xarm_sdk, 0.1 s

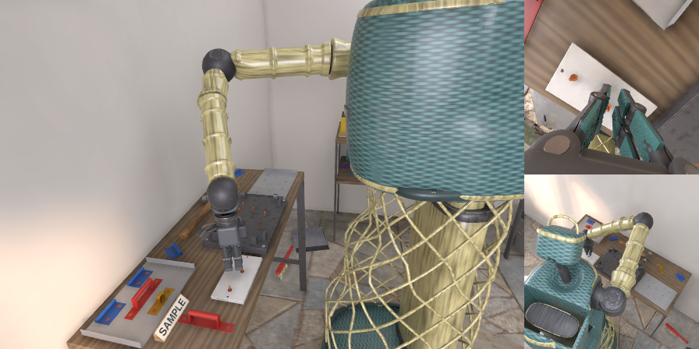R 551 178 50, 0 0 -100, 12 -99 0, 15. Base. Camera 383 908 664, 8 -91 -41, -100 -5 -8
arm.set_servo_cartesian([550.6, 178.4, 50.4, 179.9, 0.3, 6.9])
arm.set_gripper_position(114)
base.move(0.0, 0.0, 0.0)

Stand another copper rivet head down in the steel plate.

arm.set_servo_cartesian([550.4, 178.6, 39.8, 180.0, 0.2, 6.9])
